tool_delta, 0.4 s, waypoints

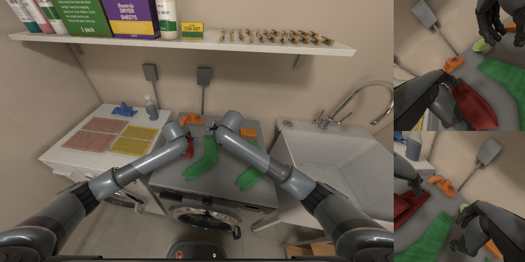R 109 518 468, -1 100 0, -2 0 100, 37, tips 16 20 123, 26 74 125, 6 74 125, -15 74 121. L -62 557 459, 1 100 1, -12 1 -99, 96, tips 17 12 122, 29 -101 125, 6 -106 125, -18 -107 121. Base. Head 0 46. Camera 1476, 0 72 70, 100 0 0

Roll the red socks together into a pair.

R500500500t500500500i500499500m500499500r500500500 L500510508508500501500t500499500i501496498m500501500r500500500 B500500500
